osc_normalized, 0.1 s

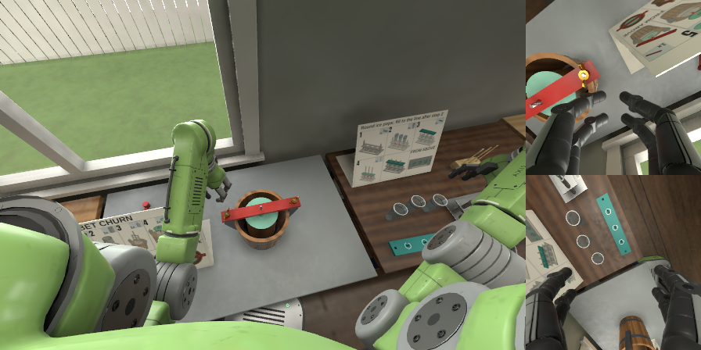R 445 -505 356, 0 0 -100, -100 10 0, 118, tips 18 -67 147, 18 67 147, -18 67 147, -18 -66 147. L 394 209 272, -1 0 -100, 18 98 0, 18, tips 19 16 146, 18 -18 147, -18 -15 146, -18 20 147. Base. Head 9 57. Camera 100 8 878, 53 8 -84, 15 -99 0

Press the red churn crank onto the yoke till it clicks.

[0.000, 0.000, 0.000, 0.000, 0.000, 0.000, -0.87, 0.000, 0.000, 0.000, 0.000, 0.000, 0.000, 0.000, 0.000, 0.000, 0.000, 0.000, 0.000, 0.049, 0.156, -0.073, 0.000, -0.008, 0.200, 0.20, 0.000, 0.036, 0.004, 0.000, -0.029, 0.005, 0.000, -0.037, 0.004, 0.000, 0.031, 0.005, 0.000, 0.000, 0.000, 0.000, 0.000]
